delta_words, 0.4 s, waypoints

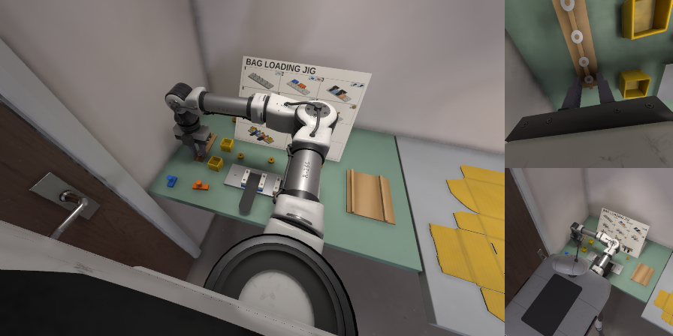R -200 524 460, -1 100 -1, 96 1 -27, 28. Base. Camera 1374, 0 81 59, 100 0 0

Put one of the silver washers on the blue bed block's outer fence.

R down 5 tipaway 0 close 28 B500500500
